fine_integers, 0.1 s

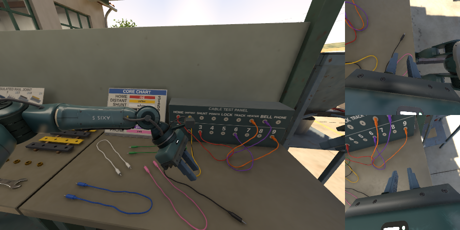R 448 -415 235, 59 0 -81, 0 -100 0, 26. L 378 -20 158, -14 -63 -76, -97 24 -2, 25. Base. Camera 121 11 465, 90 11 -43, 12 -99 0
44787,-41512,23479,29840,36,9763,2612,37832,-1953,15751,15576,-20064,5967,2536,0,0,0

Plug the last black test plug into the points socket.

44782,-41503,23485,29839,37,9760,2612,36340,-2036,15984,13938,-21009,5372,2536,7,-3,-2
